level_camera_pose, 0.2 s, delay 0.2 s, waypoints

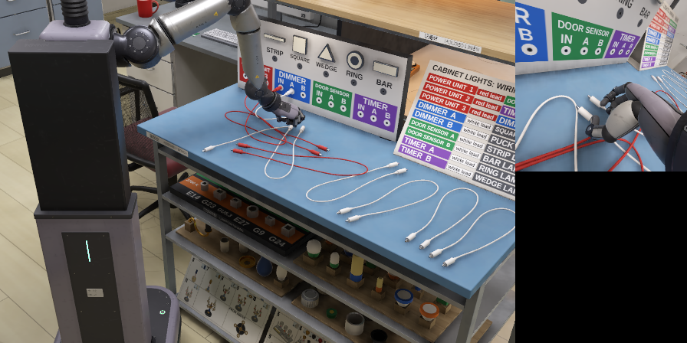R 115 913 1795, 8 89 44, 98 0 -17, 12, tips 15 22 91, 14 57 91, 5 36 62, -8 34 55. Base. Camera 1796, 1 52 85, 100 -1 0
R529728699508589544598500483012t500500500i500500500m500500500r500500500 B500500500

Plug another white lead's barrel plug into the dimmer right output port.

R529736702508589545598500482012t499500499i500501500r499501499
